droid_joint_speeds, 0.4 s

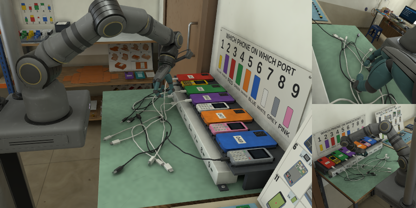R joints 15 50 50 85 128 -105 19, 458 28 102, 21 -31 -93, -84 -55 -1, 13, tips 15 21 91, 14 58 92, 6 36 62. Torso joints 564. Base. Camera 297 -776 502, 14 88 -46, 99 -15 1

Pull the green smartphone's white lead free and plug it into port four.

[0.16, 0.09, -0.13, -0.13, 0.29, 0.00, 0.36, 0.83, 0.000, 0.000, 0.000, 0.000, 0.000, 0.000, 0.000, 0.000, 0.000, 0.000, 0.000, 0.000, 0.000]
